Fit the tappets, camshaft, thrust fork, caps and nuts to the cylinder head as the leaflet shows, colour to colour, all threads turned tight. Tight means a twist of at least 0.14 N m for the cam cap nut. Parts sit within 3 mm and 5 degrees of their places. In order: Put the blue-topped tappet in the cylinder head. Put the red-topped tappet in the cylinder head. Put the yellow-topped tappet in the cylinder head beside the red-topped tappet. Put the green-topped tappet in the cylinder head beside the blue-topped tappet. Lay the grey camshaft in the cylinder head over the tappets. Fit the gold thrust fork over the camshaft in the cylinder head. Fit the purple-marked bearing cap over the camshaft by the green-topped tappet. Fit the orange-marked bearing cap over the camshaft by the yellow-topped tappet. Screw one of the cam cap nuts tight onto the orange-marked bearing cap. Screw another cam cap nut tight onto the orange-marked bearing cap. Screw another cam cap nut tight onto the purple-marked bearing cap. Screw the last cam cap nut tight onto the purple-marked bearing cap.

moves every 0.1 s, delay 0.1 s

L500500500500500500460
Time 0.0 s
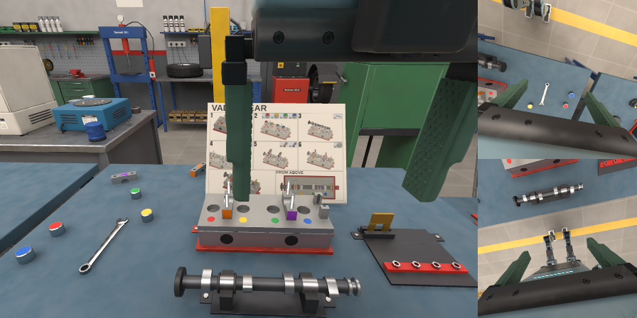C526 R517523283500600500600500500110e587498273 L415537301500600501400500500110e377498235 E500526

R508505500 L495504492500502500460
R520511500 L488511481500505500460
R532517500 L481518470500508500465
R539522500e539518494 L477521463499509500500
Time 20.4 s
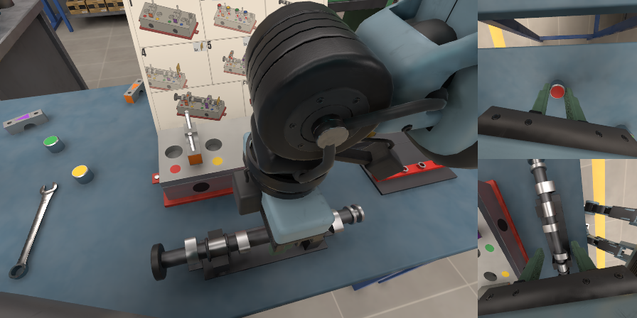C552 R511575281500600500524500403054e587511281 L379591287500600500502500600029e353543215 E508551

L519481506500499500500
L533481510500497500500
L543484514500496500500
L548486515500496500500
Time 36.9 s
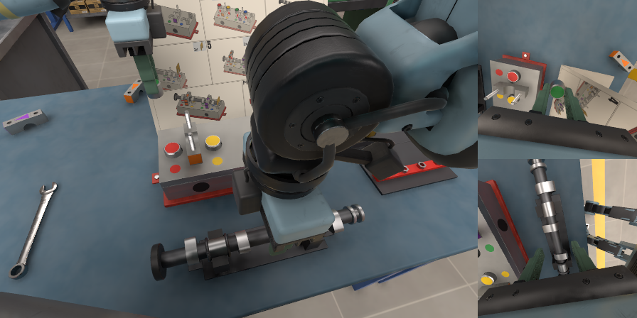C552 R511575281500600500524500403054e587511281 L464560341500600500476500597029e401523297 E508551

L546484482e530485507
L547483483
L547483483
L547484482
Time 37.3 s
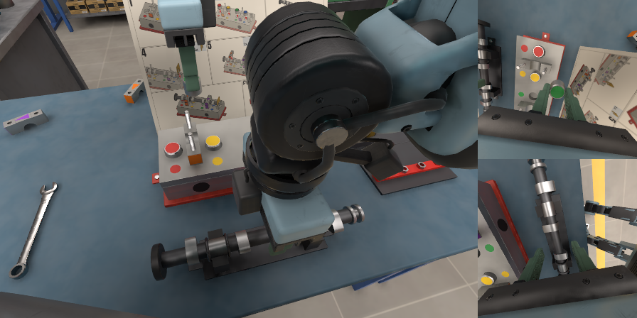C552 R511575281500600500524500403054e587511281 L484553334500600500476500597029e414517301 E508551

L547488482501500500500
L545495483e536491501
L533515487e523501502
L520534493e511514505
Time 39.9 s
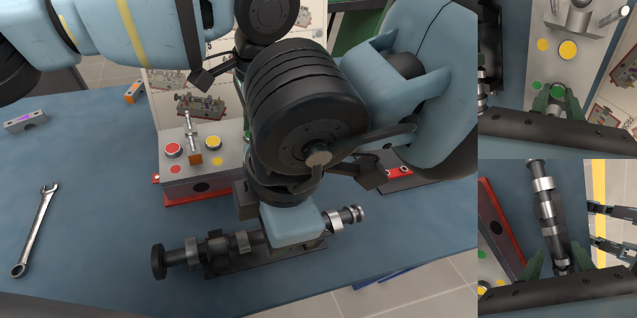C552 R511582282500600500523500403054e587515283 L507577325500600500476500597029e432527306 E508551

R500515500
R500509500
hold
hold
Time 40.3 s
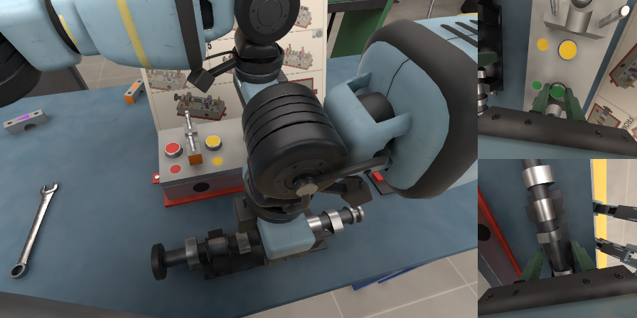C552 R511589282500600500523500403054e586519284 L507577325500600500476500597029e432527306 E508551

hold
R500500500500500500460
R500500500500500500460
R500500500500500500460
R500500500500500500460
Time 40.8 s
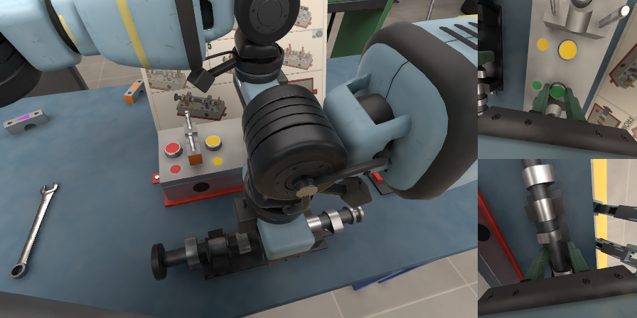C552 R511589282500600500523500403033e586519284 L507577325500600500476500597029e432527306 E508551

hold
hold
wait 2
L500502500500500500517
hold
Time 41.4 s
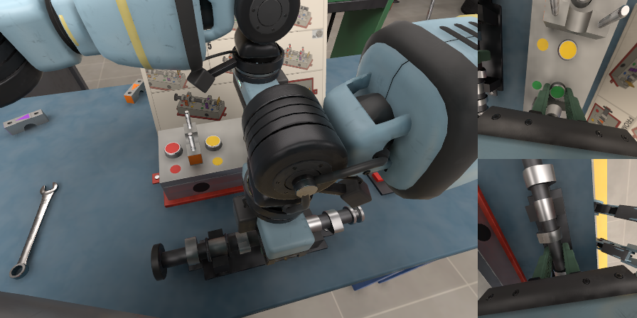C552 R511589282500600500523500403022e586519284 L507577325500600500476500597029e432527306 E508551

hold
hold
L500491500
L499475500e501484497
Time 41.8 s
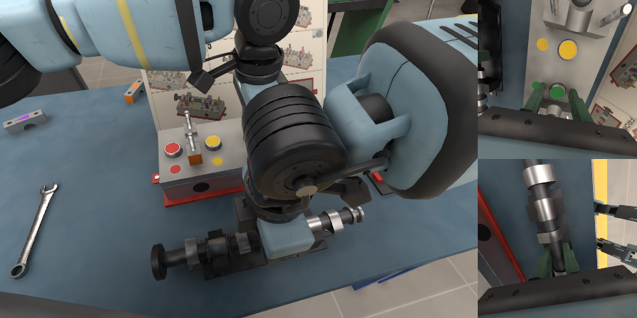C552 R511589282500600500523500403022e586519284 L507577325500600500476500597046e432527306 E508551

L491463497
L477461492
L463469488
L454480485
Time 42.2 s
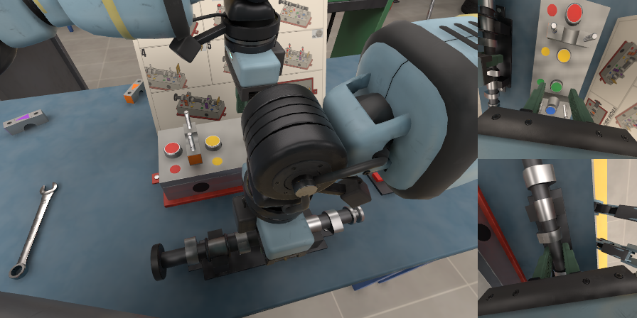C552 R511589282500600500523500403022e586519284 L502564323500600500476500597046e428520304 E508551

R500491500 L449488484e450496487
R500476502e501485495 L447491483e449497483
R495463512e499480494 L447490482e450499480
R490460528e494483496 L447490482e452502478
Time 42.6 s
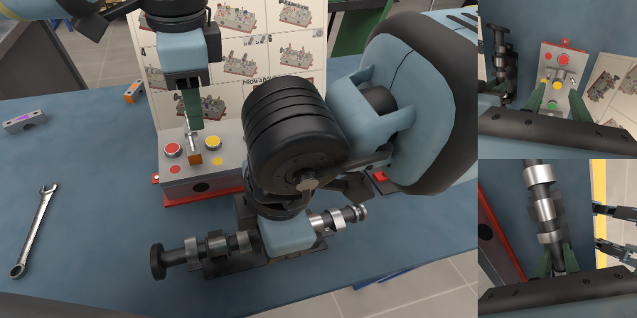C552 R511585282501600499523499403022e586517283 L481557317500600501476499597046e407518298 E508551

R487458539 L447490483e454504475
R487459543 L447491483e455506472
R486461542 L447490482e457507469
R486464541 L447489482e461507467
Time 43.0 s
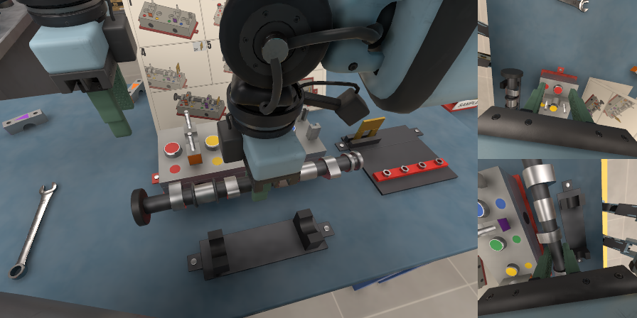C552 R507569296500600499524499403022e582511283 L458553309500600501476499597046e387519287 E508551

R486464541 L447490483e463508464
R487465543501500500500 L448490483499500500500e466510463
R488482538 L456496485e474511468
R490509529 L471506490e482511477
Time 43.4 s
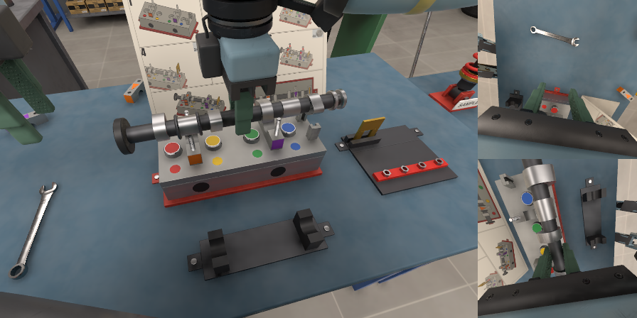C552 R502557312500600499524499403022e570508284 L438549303500600501476499597046e371523271 E508551

R495530518 L485509495
R499532508501500501500 L495505498
R500522501
R500508498
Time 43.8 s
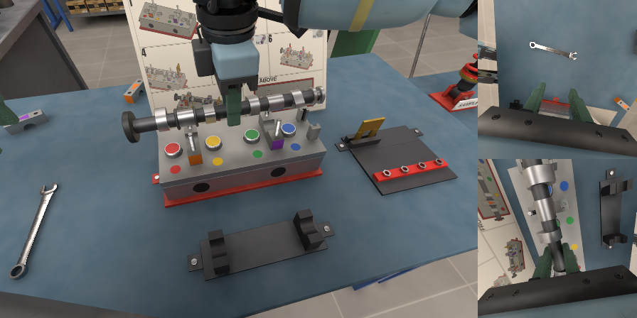C552 R498565323501600500524499403022e565514286 L427551299500600500476500597046e365527264 E508551

R500499499
hold
hold
R500496499
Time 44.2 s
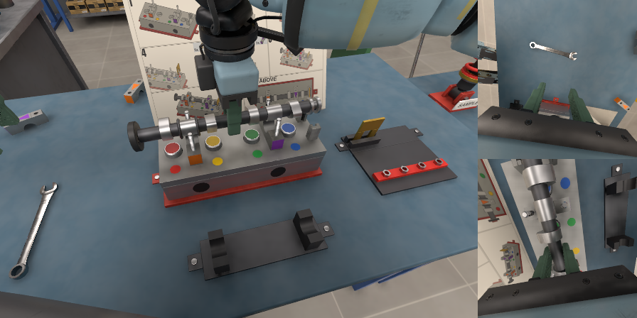C552 R498568323500600500524500403022e566516287 L427551299500600500476500597046e365527264 E508551

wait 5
R500495498
hold
hold
hold
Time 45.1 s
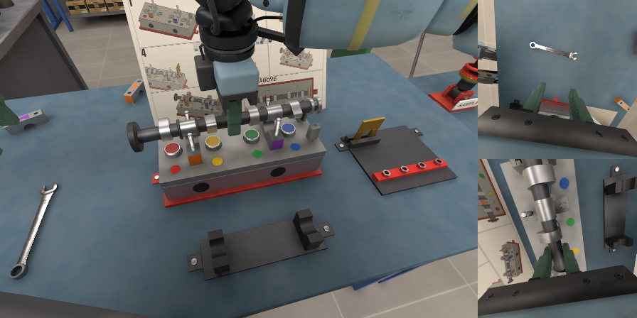C552 R498568323500600500524500403022e566515287 L427551299500600500476500597046e365527265 E508551

R500502500 L500499499
R500508501500501501500
R501509500
R500507500
R500506499 L500500499
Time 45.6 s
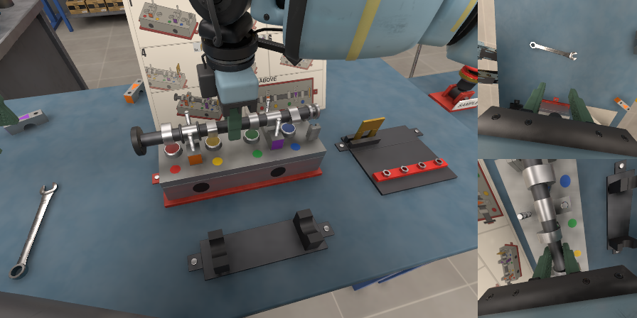C552 R499571323500600500523500403022e567517287 L427551299500600500476500597046e365527264 E508551

R500505499
R500501499
hold
hold
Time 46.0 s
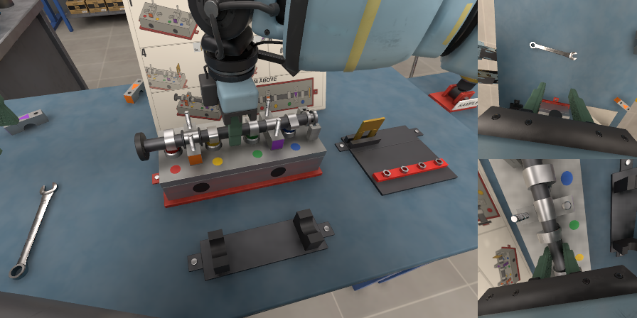C552 R499575323500600500523500403022e567519288 L427551299500600500476500597046e365527264 E508551

R500501498500500499522 L492505508500505500540
R500499498 L482511517500511500540
R500486499 L475515524500515500540
R500471500 L472517528500517500537
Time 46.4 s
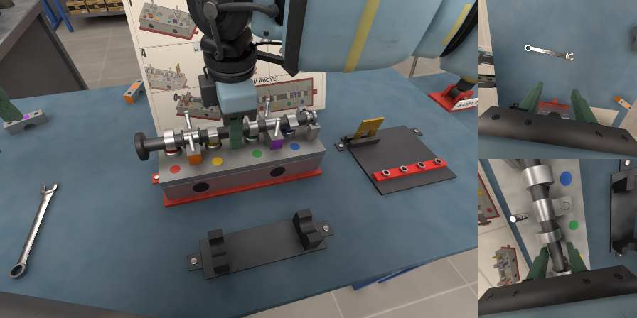C552 R499575323500600501523501403036e567519288 L425553301500600500481500598055e364529264 E508551

R505459501 L472518530500518500500
R512457502 L471518530500519500500
R527470506 L471518530500519500500
R541488509500499500500 L471518530500518500500
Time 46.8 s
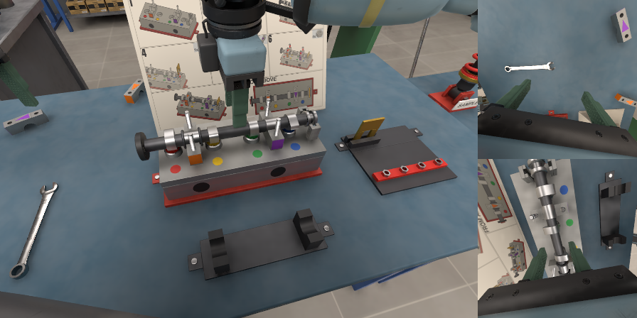C552 R501559324500600500523500403044e567512286 L412561315500600500510500599100e363533262 E508551

R550502511e538501494 L472518530501518500500e501502502
R551508510e538504493 L472518530501519500500
R550511510e537507492 L471517530501519500500
R550511510499499500500 L471518530500518500500
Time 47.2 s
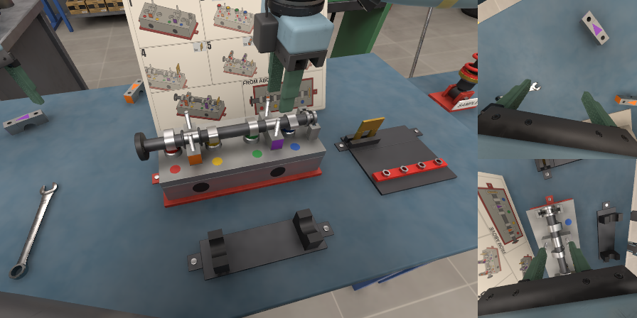C552 R518557327500600501524500403044e582512283 L400568326500600500534500594100e363535263 E508551

R550511511 L472518531500518500500
R550511511 L472518530501518500500
R550511510500499500500 L472517530501519500500
R550511510 L472517529501518500500
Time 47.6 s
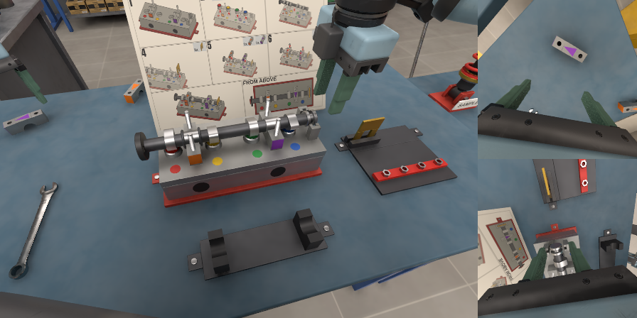C552 R542563332500600500525500403044e597516279 L386576340501600500561500579100e366536268 E508551

R550511511 L477514525501515501500
R548511510500500499500e519506490 L483510518501511501500
R536514507500499499500e515506491 L492505510500506500500
R522516505e510506494 L497502504500502500500
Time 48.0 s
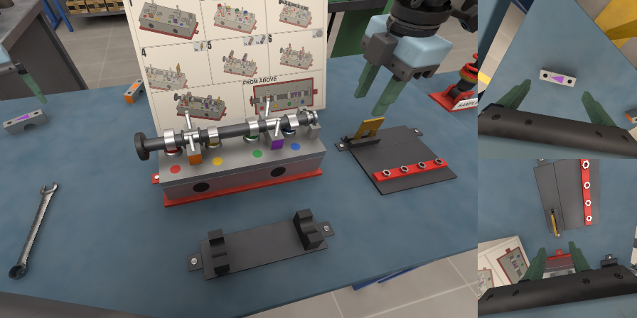C552 R561567336499600500526500403044e607521274 L377582350500600500576500565100e370538274 E508551

R510512502e505506498
R503504501
R500501500
hold
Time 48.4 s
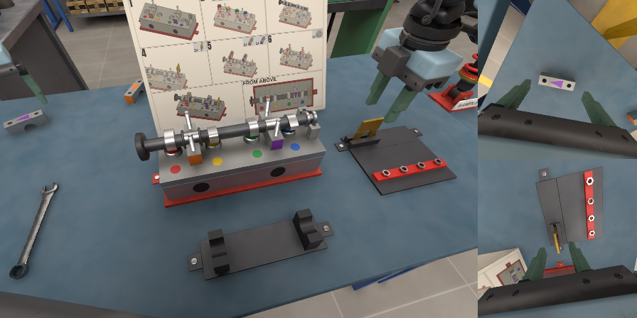C552 R570572338500600500527500404044e610523273 L375583352500600500578500562100e371538275 E508551

hold
hold
R500511500500502500480
R500521499500504500500
R501523499
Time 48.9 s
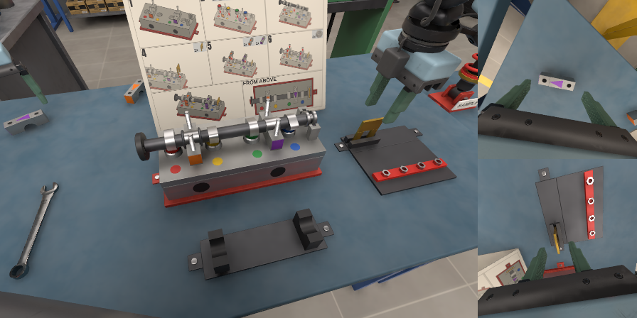C552 R570573338500600500526500404044e610524273 L375583352500600500578500562100e371538275 E508551

R501518500
R500510500
hold
R500500500
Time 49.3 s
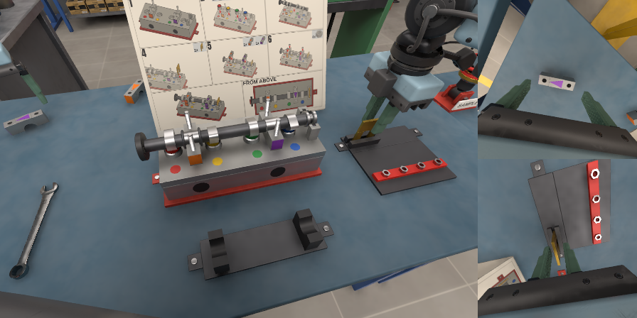C552 R570582338500600500523499403024e611527273 L375583352500600500578500563100e371538275 E508551

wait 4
R500501501
hold
hold
hold
R499500500500500500476
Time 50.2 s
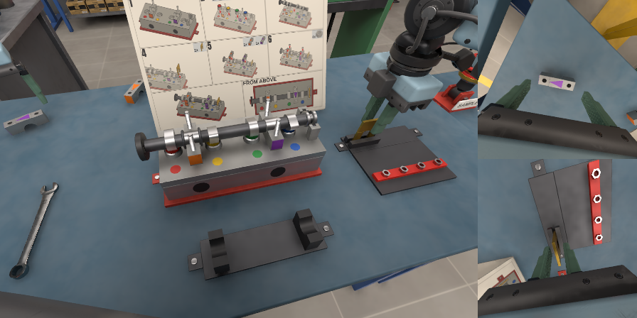C552 R570582338500600500523500403024e611528273 L375583352500600500578500563100e371538275 E508551

hold
R500500500
hold
hold
